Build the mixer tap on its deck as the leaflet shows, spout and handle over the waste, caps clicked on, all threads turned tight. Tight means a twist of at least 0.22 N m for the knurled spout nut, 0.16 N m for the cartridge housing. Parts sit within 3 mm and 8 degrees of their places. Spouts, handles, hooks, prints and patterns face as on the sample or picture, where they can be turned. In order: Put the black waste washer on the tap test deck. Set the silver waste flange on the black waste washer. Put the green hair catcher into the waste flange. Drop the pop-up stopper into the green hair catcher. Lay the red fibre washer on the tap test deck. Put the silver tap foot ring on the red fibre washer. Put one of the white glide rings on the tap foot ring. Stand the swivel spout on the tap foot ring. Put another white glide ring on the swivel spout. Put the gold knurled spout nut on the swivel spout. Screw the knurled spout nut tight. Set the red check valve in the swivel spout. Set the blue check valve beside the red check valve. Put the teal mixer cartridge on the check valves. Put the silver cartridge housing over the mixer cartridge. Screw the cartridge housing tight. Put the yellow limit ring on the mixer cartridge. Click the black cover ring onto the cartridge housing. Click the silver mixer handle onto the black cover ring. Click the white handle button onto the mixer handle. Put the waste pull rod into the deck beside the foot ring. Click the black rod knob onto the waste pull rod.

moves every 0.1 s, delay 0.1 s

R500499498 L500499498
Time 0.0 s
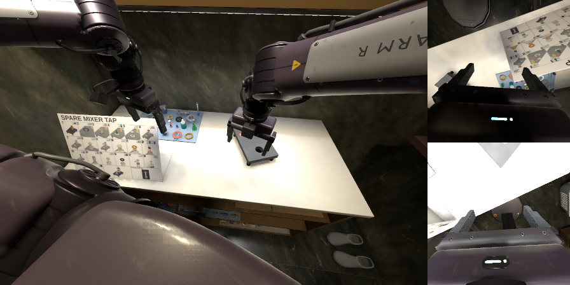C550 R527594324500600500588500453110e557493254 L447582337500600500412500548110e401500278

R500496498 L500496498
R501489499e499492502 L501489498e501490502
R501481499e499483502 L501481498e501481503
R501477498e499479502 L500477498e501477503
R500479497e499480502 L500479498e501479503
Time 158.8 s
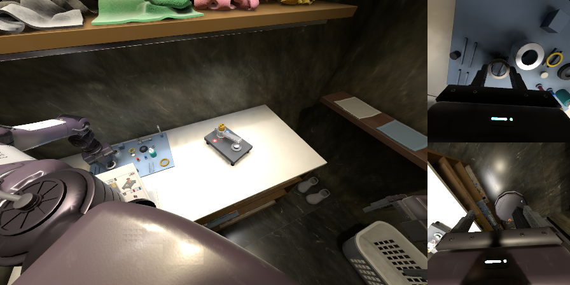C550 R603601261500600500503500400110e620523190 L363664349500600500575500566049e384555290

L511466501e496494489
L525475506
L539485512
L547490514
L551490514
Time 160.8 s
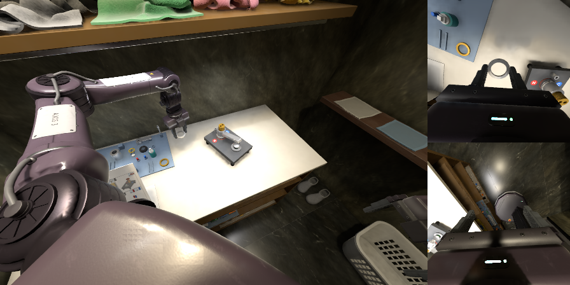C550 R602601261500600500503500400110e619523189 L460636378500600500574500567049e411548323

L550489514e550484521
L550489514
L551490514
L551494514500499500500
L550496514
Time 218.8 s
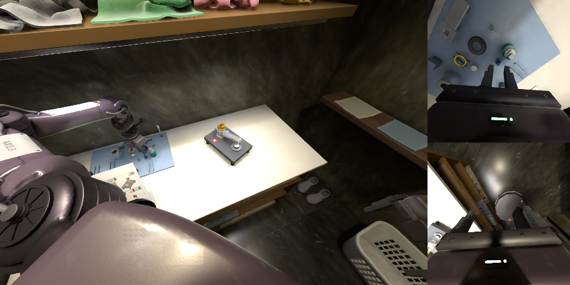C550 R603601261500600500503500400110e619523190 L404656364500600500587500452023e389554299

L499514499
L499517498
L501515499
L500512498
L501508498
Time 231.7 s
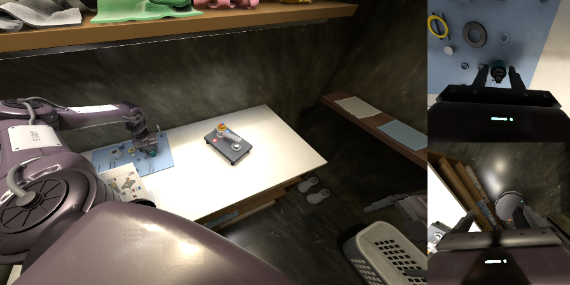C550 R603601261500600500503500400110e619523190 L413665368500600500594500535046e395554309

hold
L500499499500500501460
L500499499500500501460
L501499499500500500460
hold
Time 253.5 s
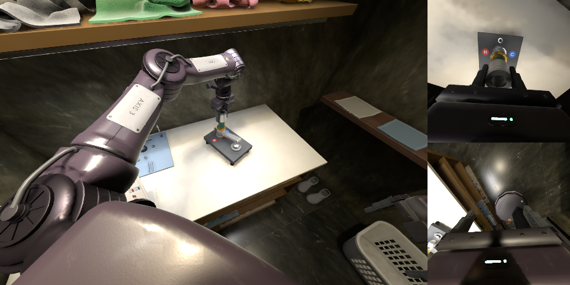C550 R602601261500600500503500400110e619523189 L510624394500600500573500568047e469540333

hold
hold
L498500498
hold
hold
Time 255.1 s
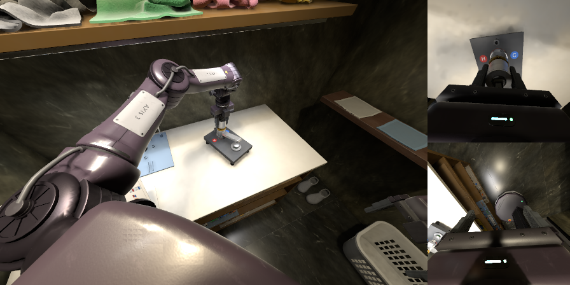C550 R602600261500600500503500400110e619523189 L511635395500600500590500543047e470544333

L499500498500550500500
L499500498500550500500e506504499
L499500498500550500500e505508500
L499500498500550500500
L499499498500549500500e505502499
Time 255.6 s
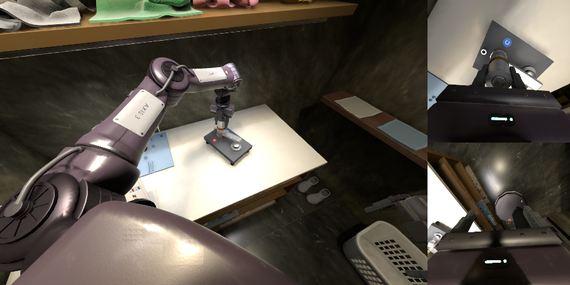C550 R602601261500600500503500400110e619523189 L511635394500600500583500444047e470544333

L499499498500549500500
L499499498500549500500e504504500
L499499498500550500500
L499499498500550500500e505503499
L499499498500549500500
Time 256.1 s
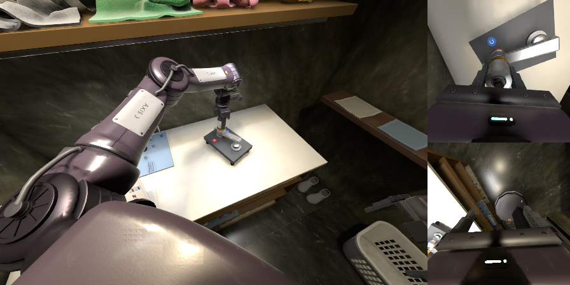C550 R602600261500600500503500400110e619523189 L511635394500600500504500400047e469543333

L499499498500549500500
L499499498500546500500
L499499498500529500500
hold
hold
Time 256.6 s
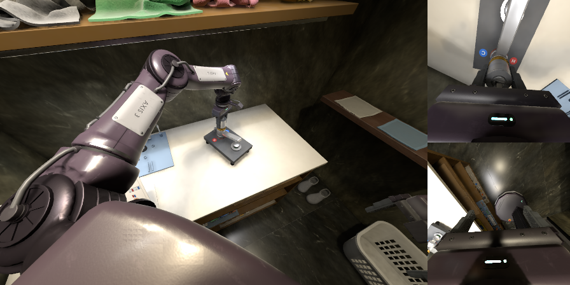C550 R602600261500600500503500400110e619523189 L511634394500600500438500422047e470539333

L499499498500500500500
L499500498500500500510
L499500498500500500508
hold
hold
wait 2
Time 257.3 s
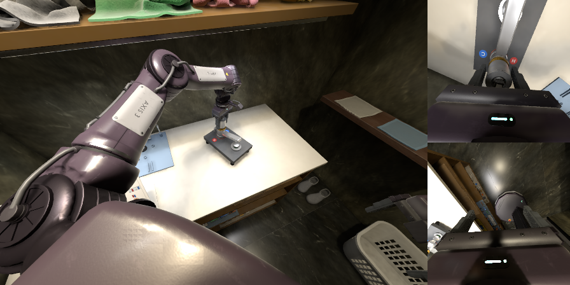C550 R602600261500600500503500400110e619523189 L511635394500600500437500423055e470539333

L498499499500496500500
L497499499500478500500
L497499499500458500500
L497500498500449500500
L498500498500447500500
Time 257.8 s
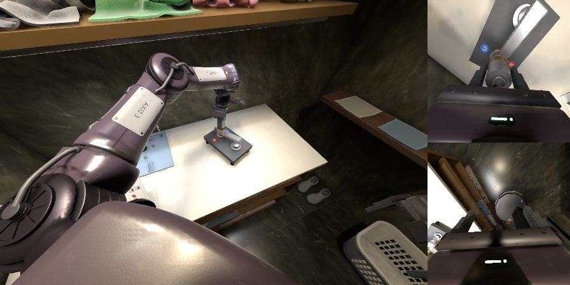C550 R602600261500600500503500400110e619523189 L510634394500600500475500403055e469541333

L498499498500448500500
L499499498500448500500
L499500498500447500500
L498500498500447500500
L498500498500448500500e506504499
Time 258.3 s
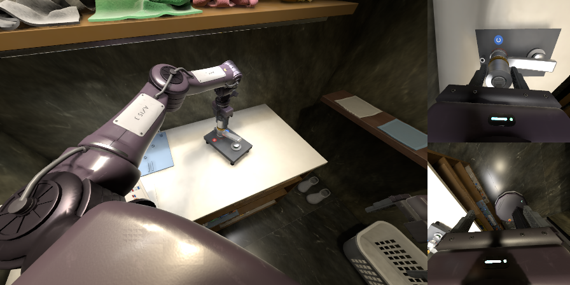C550 R602600261500600500503500400110e619523189 L510635394500600500575500433055e470548334

L498499498500448500500
L499499498500448500500e506502500
L498500497500447500500
L498499498500447501500e506502500
Re500495504 L497499498500447501500
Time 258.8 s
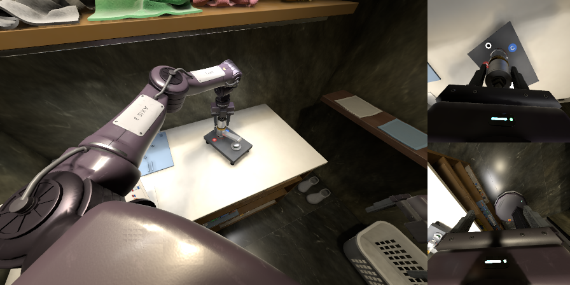C550 R602599261500600500503500400110e618522189 L510634394500600500596500526055e470547333

L499498498501448500500
L499499498501448500500e505503499
L497502497500447500500e505504499
L498499498500447500500e506500499
L498499497500447500500
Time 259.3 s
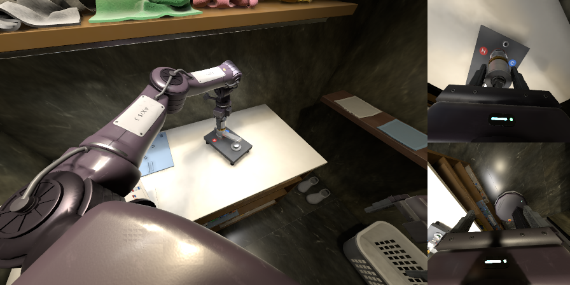C550 R602600261500600500503500400110e619523189 L510635394500600500540500592055e470549333

L499499498500448500500e507503500
L498500498500447500500e507500499
L498499497500447500500
L499498498500447499500e504501499
L497500497500447500500
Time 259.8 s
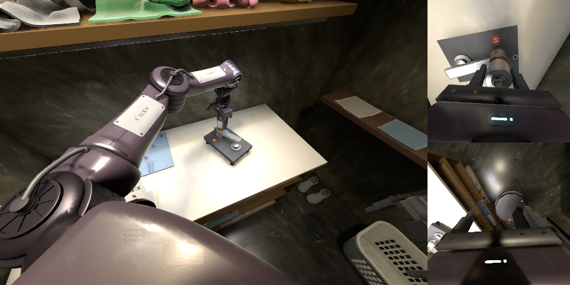C550 R602600261500600500503500400110e619523189 L510635394500600500436500577055e470548334

L498499498500448500500e506503499
L498500498500448500500e506501499
L499499498500447500500
L498499497500451500500
L498500497500469500500
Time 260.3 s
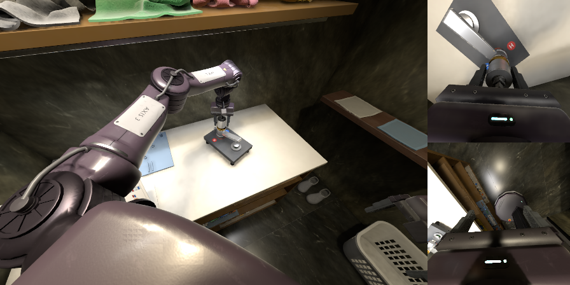C550 R602600261500600500503500400110e619523189 L511635394500600500400500499055e470549333

hold
hold
L498499498500500500460
L498499498500500500460
L498500497500500500460
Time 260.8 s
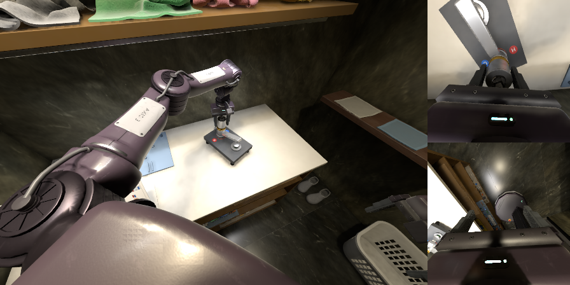C550 R602600261500600500503500400110e619523189 L510635394500600500402500481055e471550333

hold
L498500498500500499460
L498499497500500500490
L498499497500504500490
L498499497500523500490
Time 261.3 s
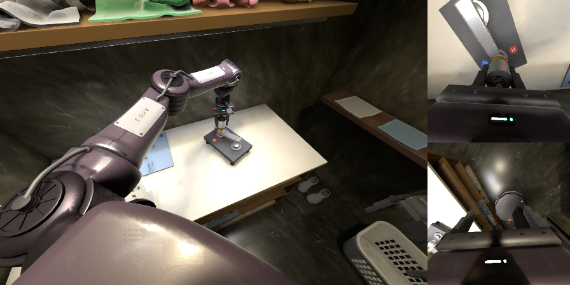C550 R602600261500600500503500400110e619523189 L510635394500600500401500483045e470550333

L498499497500544500500
L498500497500553500500e504492499
L498500498500554500500
L498500498500555500500
L498500498500555500500
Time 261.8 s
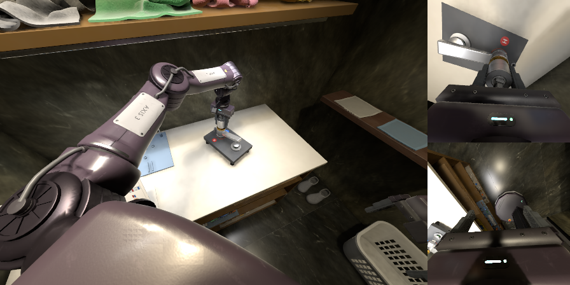C550 R602600261500600500503500400110e618523189 L510635394500600500428500570045e470546333

L498500498500554500500
L498500498500554500500e504498499
L498500498500555500500e505505499
L498500498500555500500
L498500498499554500500e506503500
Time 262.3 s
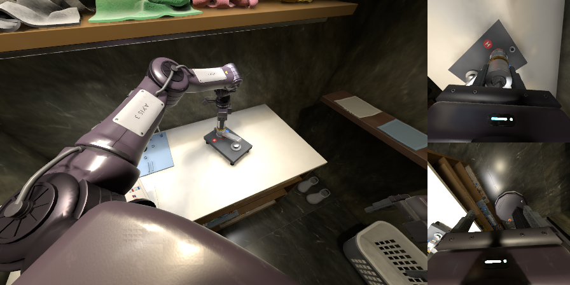C550 R602600261500600500503500400110e619523189 L510635394500600500513500599045e469544333

L498500498499555500500e506505500
L498500498499555500500e506506500
L498500498500555500500e504503499
L498500498499554500500e506503500
L498500498499554500500e506503500
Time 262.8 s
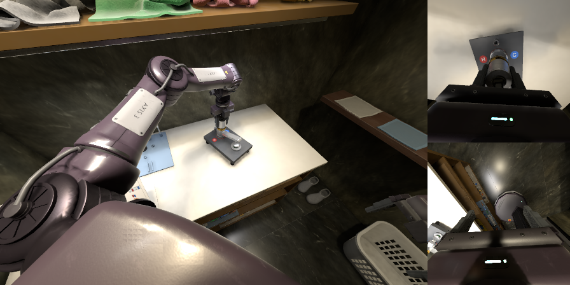C550 R602600261500600500503500400110e619523189 L510635394500600500595500530045e469543333

L498500498500555500500e505504499
L498500498500555500500e505505499
L498500498500555500500e505504499
L498500498500555500500e505504499
L498500498500555500500e505504499
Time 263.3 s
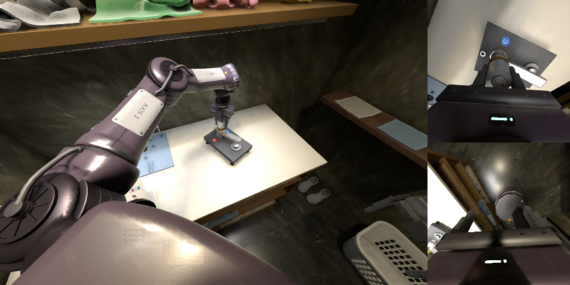C550 R602600261500600500503500400110e619523189 L510635394500600500581500441045e469544333

L498500498500554500500e505504500
L498500498500554500500e506505499
L498500498500555500500
L498500498500555500500e505501499
L499500498500555500500
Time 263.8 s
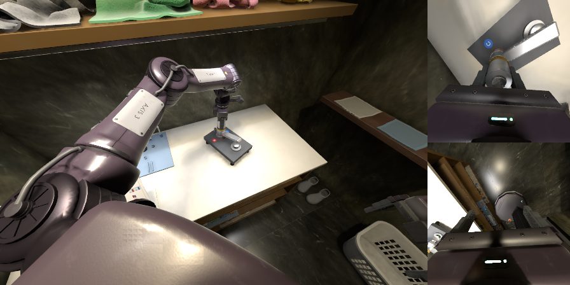C550 R602601261500600500503500400110e619523189 L510635394500600500491500400045e469544333

L499500498500555500500
L498500498500551500500
L498499498500532500500
hold
hold
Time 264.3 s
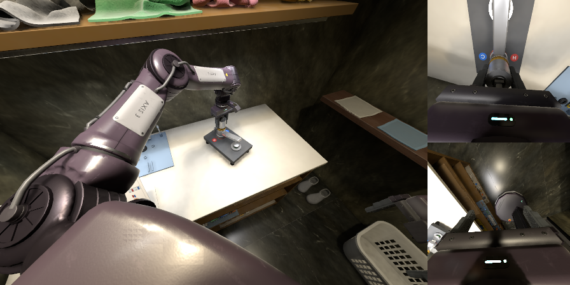C550 R602600261500600500503500400110e618523189 L510635394500600500422500437045e470539332

L498499498500500500500
L498499498500500500510
hold
hold
hold
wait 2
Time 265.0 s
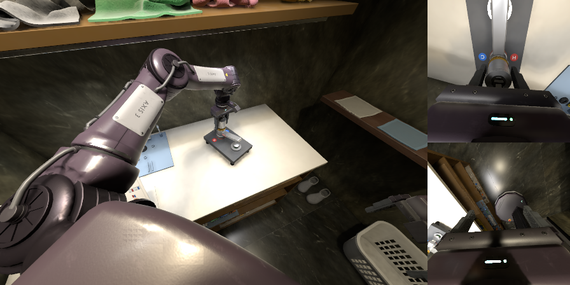C550 R602600261500600500503500400110e619523189 L510635394500600500422500437055e470539333

L499500499500496500500
L499500499500477500500
L499500498500457500500
L498499499500447500500
L498499499500446500500
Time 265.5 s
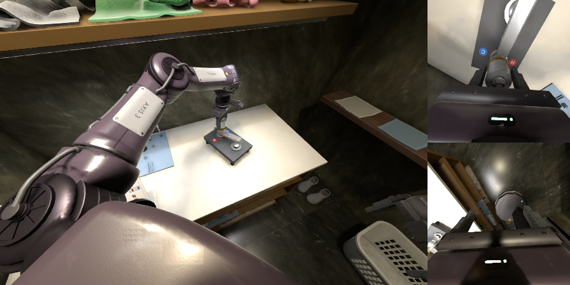C550 R602600261500600500503500400110e618523189 L510635394500600500466500406055e470543333

L498499498501446500500
L498500498500446500500
L498500498500445500500
L499500498500445500500
L498499498500446500500e506508499
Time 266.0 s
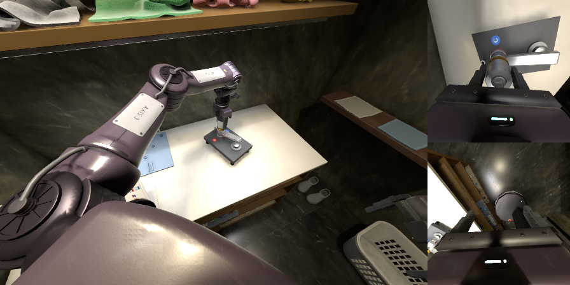C550 R602600261500600500503500400110e619523189 L510635394500600500563500423055e469548334

L498499498500446500500e506504499
L498499498500446500500e506501498
L499500497500446500500
L499499497500446500500e506503498
L498500498500445501500e506500498
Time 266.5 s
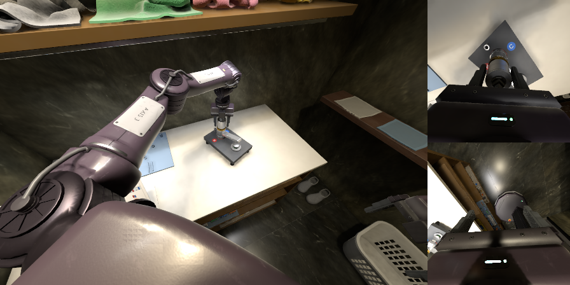C550 R602601261500600500503500400110e619523189 L510636394500600500599500514055e470550334

Re500500503 L498499498500446500500
L498499497500446500500e505504499
L498498499500445500500e508501498
L498501497500445500500
L499498498500446500500e506503499
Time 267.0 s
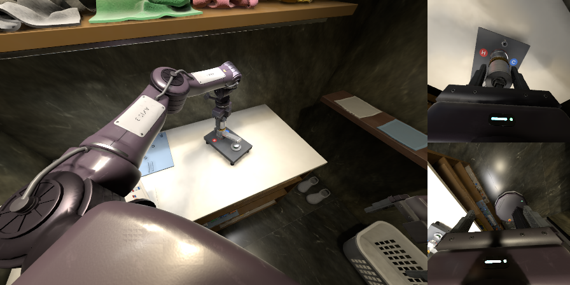C550 R602600261500600500503500400110e619523189 L510635394500600500539500592055e470549334

L498500497500446500500e506503498
L498499498500446500500e506502498
L498500498500445500500e506502498
L498500498500445500500e505503498
L498498497500446500500e505503499
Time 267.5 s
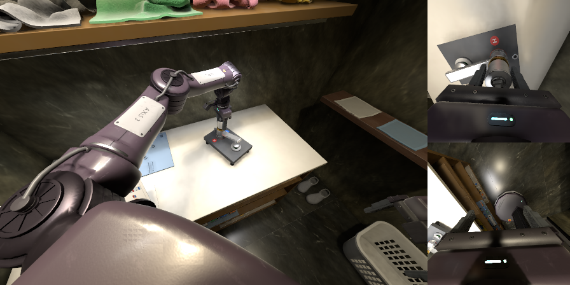C550 R602601261500600500503500400110e619523189 L510636394500600500450500586055e470549333

L498499497500446500500e505503499
L498500498500445500500e506502498
L498500498500445500500
L499498498500450500500
L498500497500469500500e506505500
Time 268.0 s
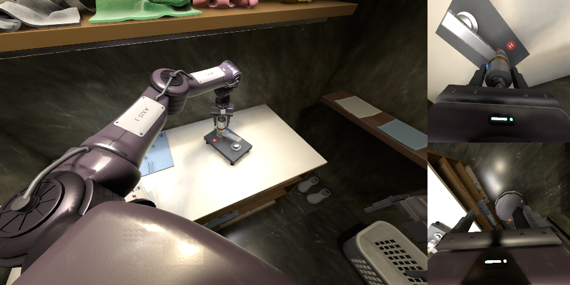C550 R602600261500600500503500400110e619523189 L510635394500600500400500493055e470551333

L498500497500489500500
hold
L498499497500500500460
L498500497500500500460
L498500498500500499460
hold
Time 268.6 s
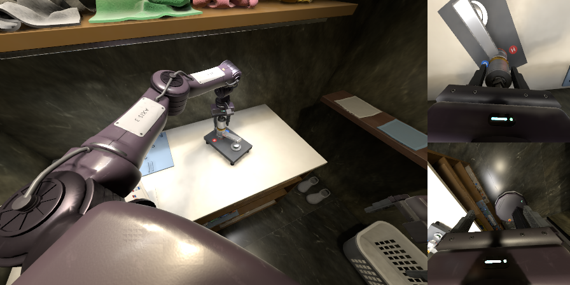C550 R602600261500600500503500400110e619523189 L510636394500600500401500483045e470551334

L498499498500500500460
L498499498500500500490
L498499498500504500490
L498499498500523500490
L498499498500544500500
L498499498500553500500
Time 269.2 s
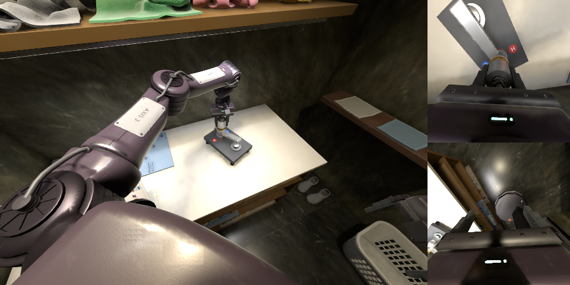C550 R602600261500600500503500400110e619523189 L510636394500600500400500507045e470550334

L498499498500554500500e504490499
L498499498500555500500
L498499498500555500500
L498499498500554500500e504497499
L498499498500554500500e505501499
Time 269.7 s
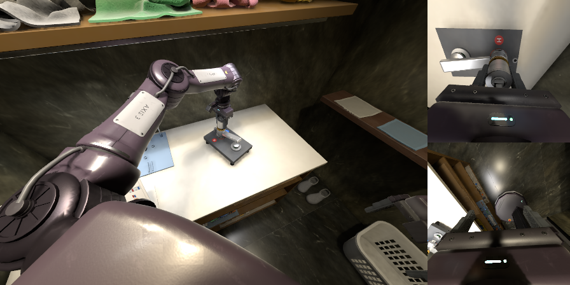C550 R602600261500600500503500400110e619523189 L510635394500600500446500584045e470544333

L498499498500555500500e504503500
L498499498500555500500e506503498
L498499498500554500500e506503498
L498499498500555500500e505504499
L498499498500555500500
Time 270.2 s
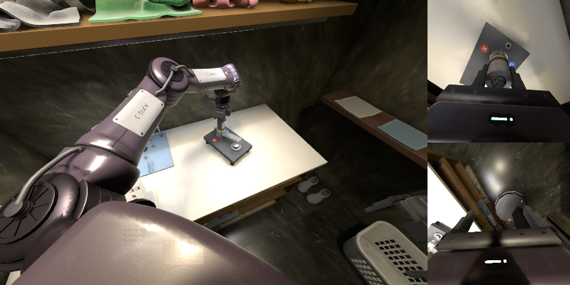C550 R602600261500600500503500400110e619523189 L510636394500600500553500585045e469544333

L498499498500554500500e506504498
L498499498500554500500
L498499498500555500500e505504499
L498499498500555500500e505505499
L498499498500555500500e506506499
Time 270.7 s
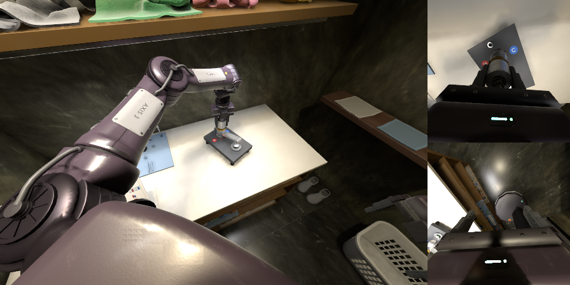C550 R602600261500600500503500400110e619523189 L510635394500600500600500497045e469544333

L498499498500555500500
L498499498500555500500e506503498
L498499498500555500500e505505499
L498499498500554500500e505503499
L498499498500554500500e506504499
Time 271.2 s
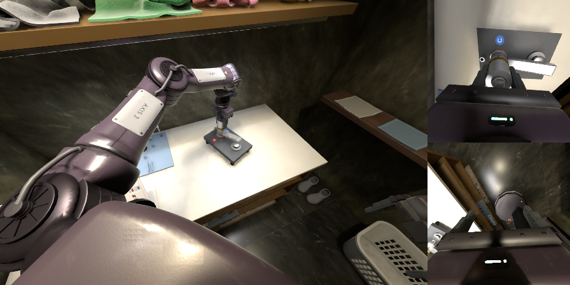C550 R602600261500600500503500400110e619523189 L510635394500600500557500418045e469544333

L498499498500555500500e506504499
L498499498500555500500
L498499498500555500500e508497497
L498499498500555500500
L498499498500551500500
